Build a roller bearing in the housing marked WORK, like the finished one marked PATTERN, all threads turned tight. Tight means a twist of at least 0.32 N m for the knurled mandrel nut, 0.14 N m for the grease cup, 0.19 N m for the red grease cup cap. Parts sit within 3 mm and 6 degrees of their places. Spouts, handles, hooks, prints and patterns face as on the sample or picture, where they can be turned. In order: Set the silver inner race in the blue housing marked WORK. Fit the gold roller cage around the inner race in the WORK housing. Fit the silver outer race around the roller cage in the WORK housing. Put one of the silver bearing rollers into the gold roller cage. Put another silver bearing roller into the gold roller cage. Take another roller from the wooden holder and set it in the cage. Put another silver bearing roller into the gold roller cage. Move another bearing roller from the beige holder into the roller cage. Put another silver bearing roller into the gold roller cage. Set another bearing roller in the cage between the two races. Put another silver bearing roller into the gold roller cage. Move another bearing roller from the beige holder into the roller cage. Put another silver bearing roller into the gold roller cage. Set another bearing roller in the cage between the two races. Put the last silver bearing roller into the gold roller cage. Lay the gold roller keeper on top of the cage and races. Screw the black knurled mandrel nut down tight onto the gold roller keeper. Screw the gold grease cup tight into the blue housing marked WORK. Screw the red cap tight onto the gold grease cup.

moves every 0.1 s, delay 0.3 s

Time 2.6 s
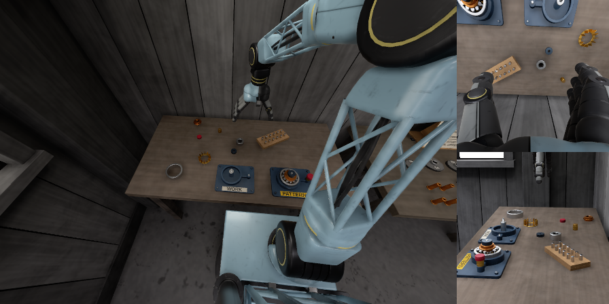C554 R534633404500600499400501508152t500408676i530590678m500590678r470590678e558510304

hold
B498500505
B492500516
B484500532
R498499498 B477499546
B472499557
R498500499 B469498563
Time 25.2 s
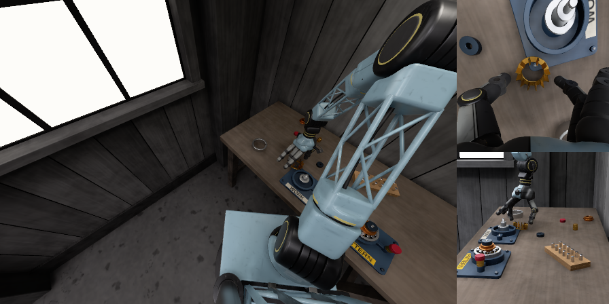C554 R609695379501598479407493463088t500443676i530623659m500554678r470624657e593530331

hold
Rt500502500i500502498m500498500
R500500500t500506500m500495500
Rt500509500m500491500
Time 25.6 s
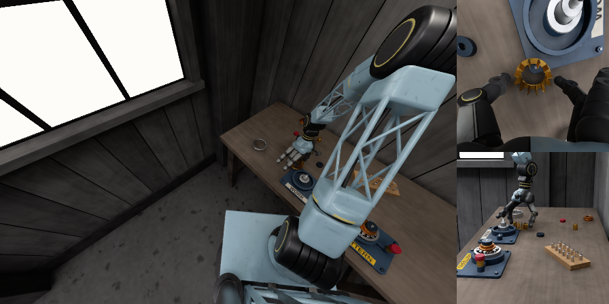C554 R609700378501598479407493463088t500443676i530623659m500554678r470624657e594533334

Rt500511500m500489500
Rt500501500m500498500
Rt500505500i500501499m500492499r500498502
Rt500501500i500503497m500498500r500501500
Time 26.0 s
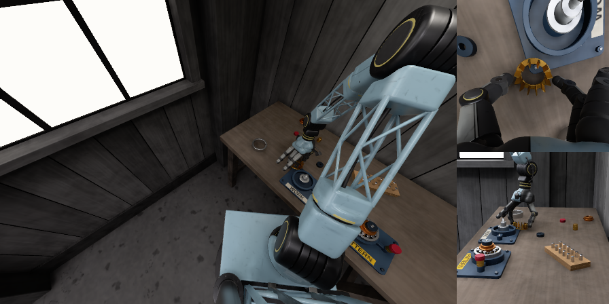C554 R609700378501598479407494463076t500449676i530622659m500548678r470624657e594533334

Rt500505500i500503497m500495500
Rt500502500m500498500
Rt500507499i500501499m500489498r500496503
Rt500513498i500497502m500480496r500493506
Rt500515497i500493505m500477495r500493506
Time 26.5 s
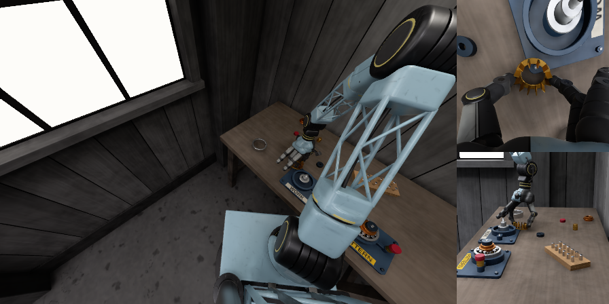C554 R609700378501598479407494463066t500453676i530621660m500543678r470625656e594533334

R500498500t500517497i500493506m500477495r500492506
R500492500i500495503r500492506
R500485500t500515498i500498501m500480496r500492506
R500479498t500512498i500497502m500483497r500492505
R500475496501501501500t500510499i500493504m500486498r500492505
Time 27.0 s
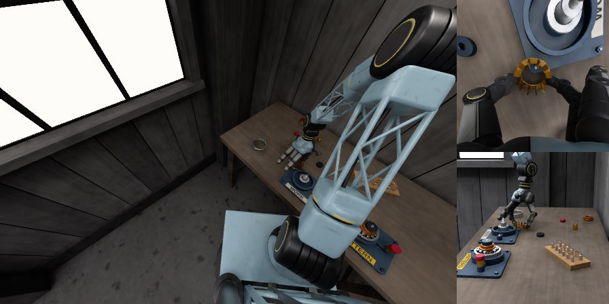C554 R609700378501598479407493463059t500456675i530611668m500539677r470618663e594533333

R500469490503504501500t500508499m500489498r500492505
R501465481505506500500t500506499i500496502m500490498r500492505
R501466470506507500500t500505499i500496502m500492498
R501470462507507500500m500493499r500497501
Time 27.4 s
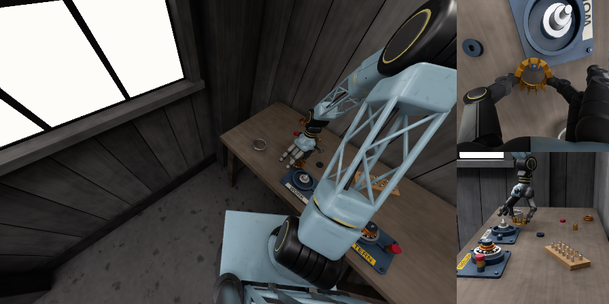C554 R609692377501598480407493464059t500457676i530608670m500539678r470607670e593528327

R502475457507507500500m500492499r500500499
R501480457506507500500t500507499i500498501m500489498r500500499
R501492461505507499500t500508499i500497501m500488498r500497501
R501505469504506499500r500496502
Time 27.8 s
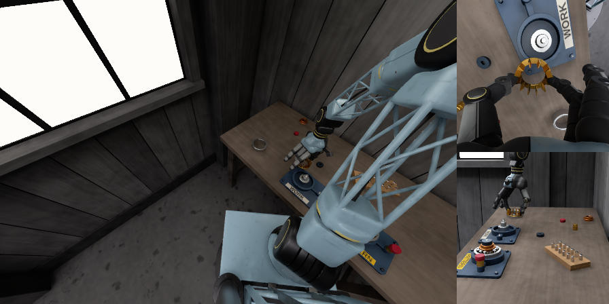C554 R610678366499599489404497472060t500456676i530601674m500540678r470600675e587516308

R501513483i500497501m500489498r500496502
R501514494t500507499i500497501m500490498
R500509499t500506499m500491498
R499502500500500500500i500499500
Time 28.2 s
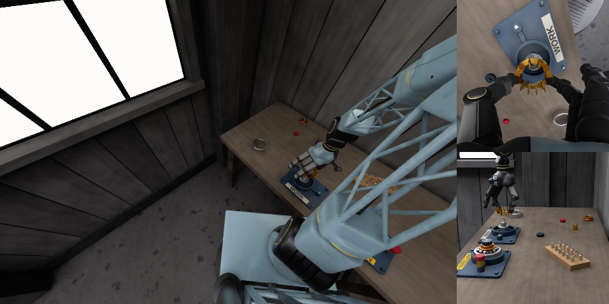C554 R610675350500600498402500482060t500456676i530598675m500540678r470598675e582509293

Ri500501500m500492498r500501500
Ri500502499m500491498
R500501500i500501500m500490498
R500508500t500507499i500499500m500489498r500499500
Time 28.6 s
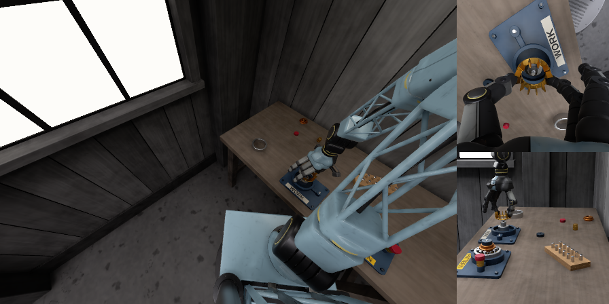C554 R610679348500600499402500483060t500456676i530595676m500540678r470596676e584510295

R500515500t500508499m500488498
R501519501i500498501r500498500
R501518500
R500514500
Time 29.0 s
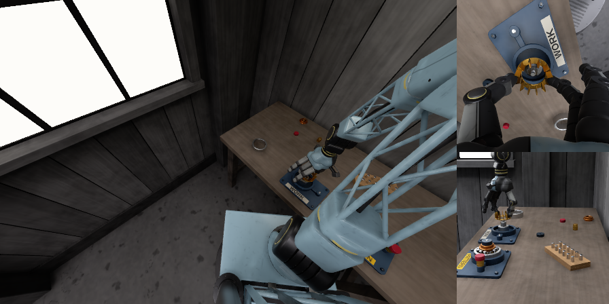C554 R610680348500600499402500483060t500456676i530596675m500540678r470596676e585511297

R499510500t500507499m500490498
R500509500t500506499
R500511500
R500512500
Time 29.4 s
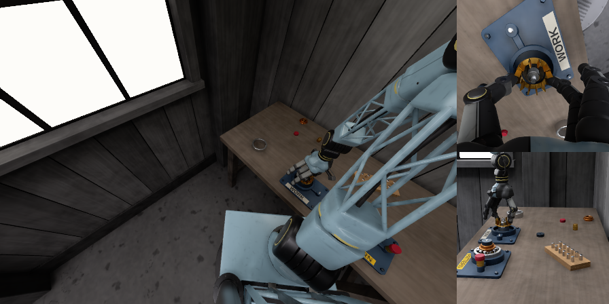C554 R610688348500600499402499483060t500456676i530595676m500540678r470594676e589514303

R500511500i500501500m500491498r500501500
R500506499t500502499i500509496m500496499r500509496e502504507
R500501500t500496500i500519489m500504500r500518490e499501502
Rt500493500i500520488m500508500r500523486e499500500
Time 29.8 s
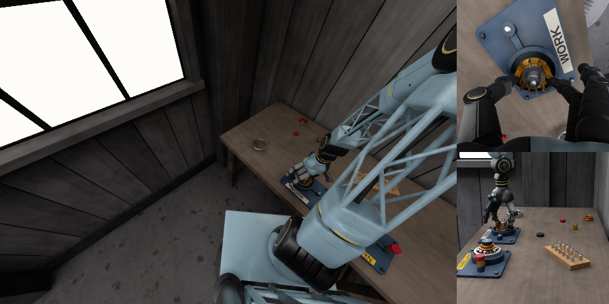C554 R610693348500600499402500483060t500456676i530595676m500540678r470594676e592517308

R500499500t500493500i500522484m500509500
R500499500500500501500i500514489m500510500r500512492
Rr500508494
R500500500t500499500m500501500
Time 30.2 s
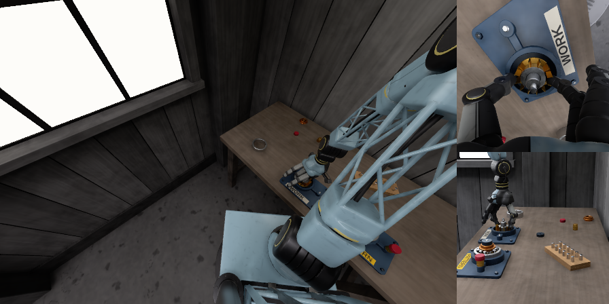C554 R610695349500600499402500483064t500453676i530611668m500541678r470610667e592518310

R499499500
R500492500
R500485499
R500482499
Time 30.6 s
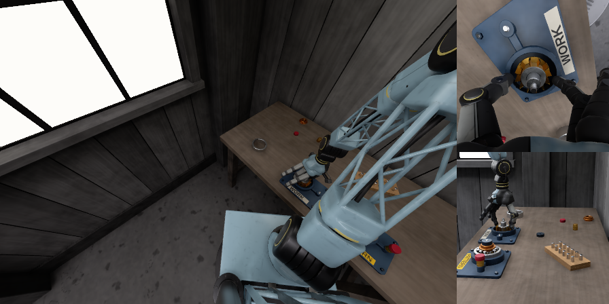C554 R610695349499600499402499483078t500449676i530624657m500550678r470624658e593518309

R500485500
R500491501
R500497500
hold
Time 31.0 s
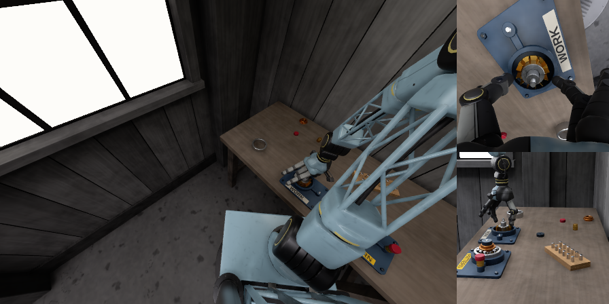C554 R610690348499600499402499483077t500449676i530624657m500550678r470624657e591515305

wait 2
Rt500493503m500506502
Rt500478504m500520503
Rt500469503m500528502
Rt500467499m500530499
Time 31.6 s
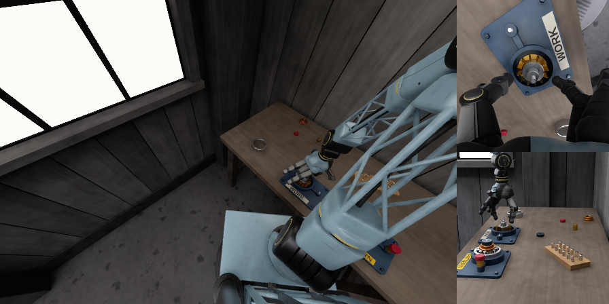C554 R610687348499600499402499483077t500449676i530624657m500550678r470624657e589514302

Rt500478497m500523497
Rt500487496
Rt500493497
Rt500496498
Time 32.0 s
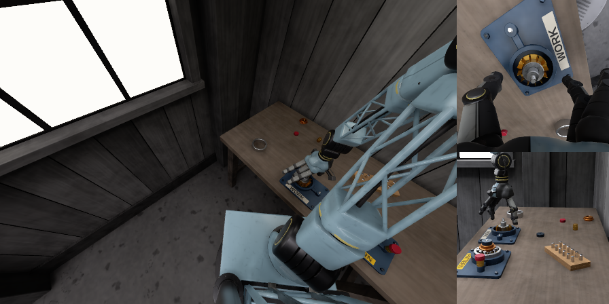C554 R610687348499600499402499483133t500420680i530624657m500577681r470624657e589514302

R500498500t500500499m500499499
R499490501t500505500m500495500
R496483504t500508500m500492500
R487483515t500510500m500490500
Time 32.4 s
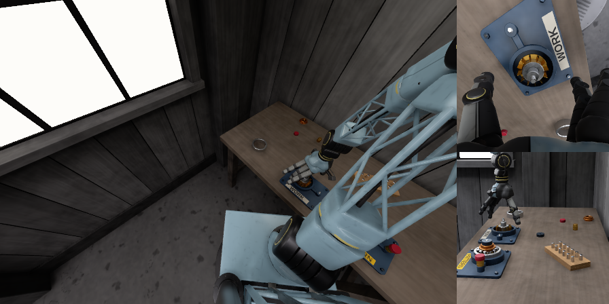C554 R610687348499600499402499483152t500409676i530624657m500590678r470624657e589514302

R477487528t500510500m500490500
R470495537t500509499m500490499
R467500540t500507499m500490499e487506524
R466503541t500506500m500496500
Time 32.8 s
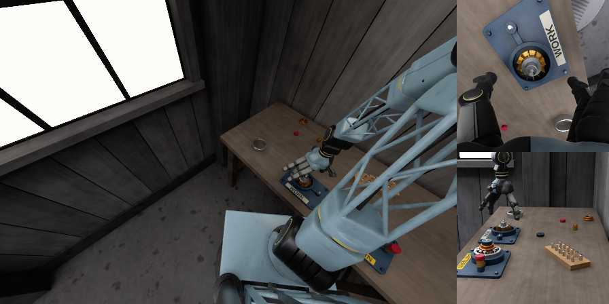C554 R608682352499600499402499483142t500416676i530624657m500581679r470624657e585512299

R466503541t500506500m500496500
R466503540501500500500t500497501m500495501
R466503541t500502501i500495504m500486501r500498502
R466503541t500500499i500501500m500499500r500500499
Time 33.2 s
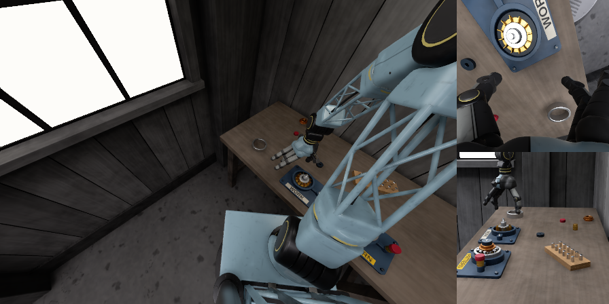C554 R594681368500600498402499483121t500425676i530624657m500570678r470624657e580514308

R467503541t500505499i500501499
R467503541t500504499r500502498
R466503541501499500500r500503497
R466505540r500503497
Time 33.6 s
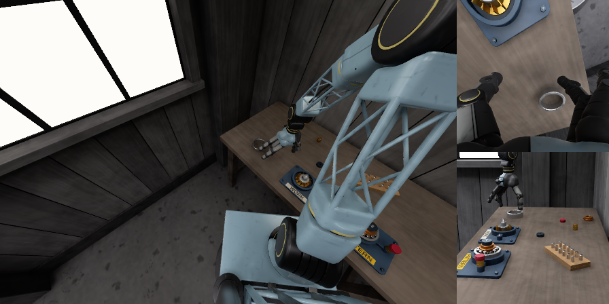C554 R580682386500600498401500483111t500427677i530622659m500561679r470623659e575518319

R468508539r500505496
R473515533
R480522524r500505496
R490523513r500504496
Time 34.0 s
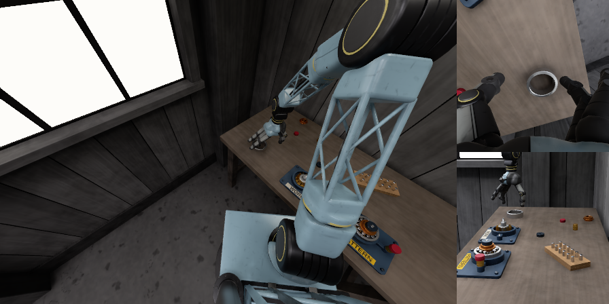C554 R565684403500600499402500482112t500431676i530625657m500566678r470620661e569524331

R497519505r500502498
R500510501
hold
R500500499
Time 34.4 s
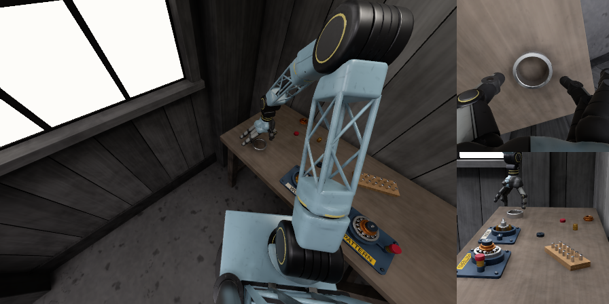C554 R556692414501600498402500482112t500431676i530625657m500567678r470624658e566533342

hold
R500501500
R500505500
R500510499
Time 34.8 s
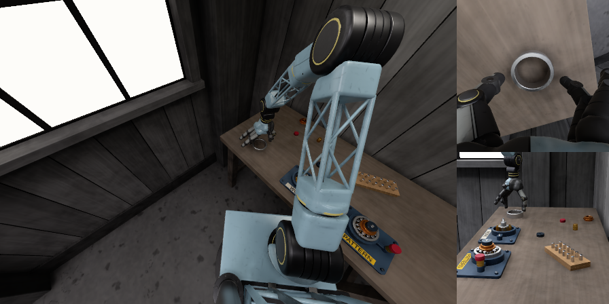C554 R556695414500600499402500482112t500431676i530625657m500567678r470625657e566534344

R500513499
R500513500
R500511500
R500509500
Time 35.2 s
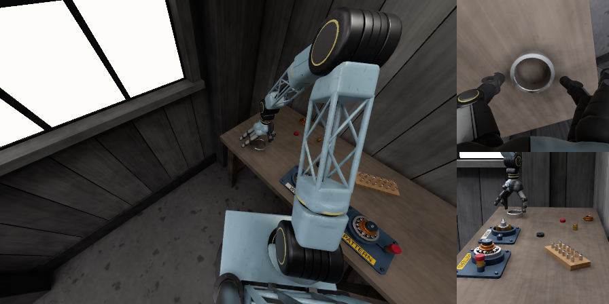C554 R556697414500600499402500482112t500431676i530625657m500567678r470625657e566535345

hold
hold
hold
Rt500504500m500497500
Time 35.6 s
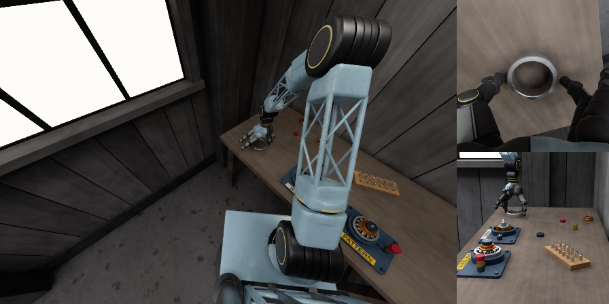C554 R556702414500600499402500482112t500431676i530625657m500567678r470625657e566538348

Rt500507500m500493500
Rt500510500m500490500
Rt500510500m500489500
Rt500504500m500495500
R500500500t500501501i500499501m500491500r500499501
